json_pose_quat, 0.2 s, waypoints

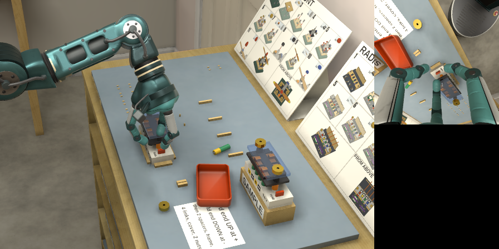R 458 -217 963, 1 -1 -100, 2 100 -1, 36, tips 0 -26 152, 23 13 152, -22 13 152. Base. Camera -174 -954 1737, 56 57 -61, 72 -69 2
{"arm": {"position": [0.458, -0.217, 0.963], "rotation": [0.003, 0.010, 1.000, -0.003], "gripper": 0.036, "thumb": [0.000, -0.026, 0.152], "index": [0.023, 0.013, 0.152], "middle": [-0.022, 0.013, 0.152]}, "base": [0.000, 0.000, 0.000]}

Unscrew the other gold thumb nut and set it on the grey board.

{"arm": {"position": [0.484, -0.180, 0.969], "rotation": [0.001, 0.088, 0.996, 0.001]}}
